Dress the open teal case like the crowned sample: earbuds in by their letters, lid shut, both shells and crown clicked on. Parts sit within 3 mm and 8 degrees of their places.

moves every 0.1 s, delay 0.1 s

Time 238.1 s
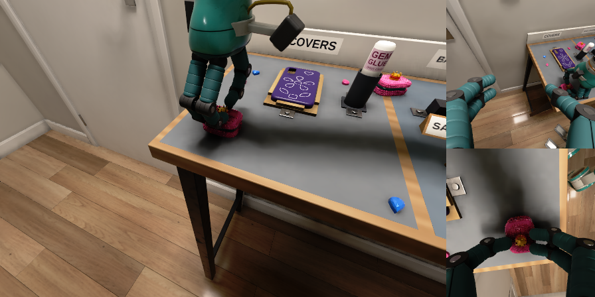C545 R502542307500600500449500414022t500480630i512519631m488519631e574475293 L441486326550564558576500435075t500546646i512455647m488455647e370471234 E494545

Ri500495500m500495500
Rt500503500i500495500m500495500
Rt500502500i500495500m500495500
Rt500503500i500495500m500495500
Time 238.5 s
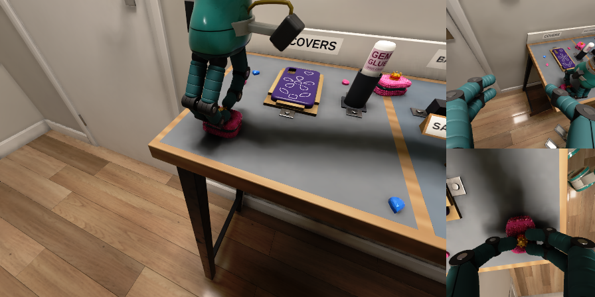C545 R502542307500600500449500414010t500486630i512513631m488513631e574475293 L441486326550564558576500435075t500546646i512455647m488455647e370471234 E494545

Rt500498500i500495500m500498500
Ri500495500m500500499
Rt500501498i500499499m500498499
Rt500505498m500497499
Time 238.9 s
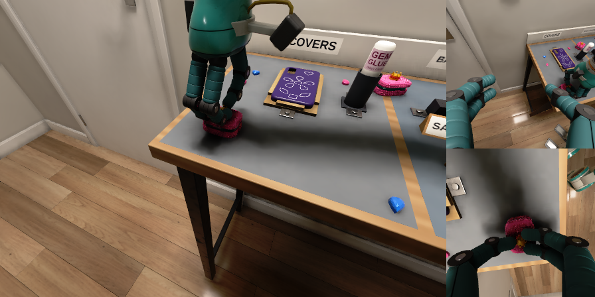C545 R502542307500600500449500414008t500485630i512509631m488511631e574475293 L441486326550564558576500435075t500546646i512455647m488455647e370471234 E494545

Rt500504498m500498499
Rt500503499
hold
Rm500497499
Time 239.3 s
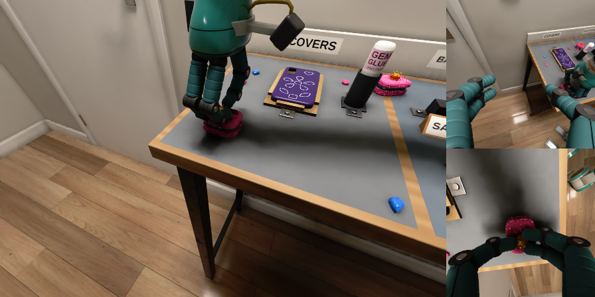C545 R502542307500600500449500414007t500487629i512510631m488511631e574475293 L441486326550564558576500435075t500546646i512455647m488455647e370471234 E494545

Ri500498499
hold
R500499500
R500498500
R500497500m500497498
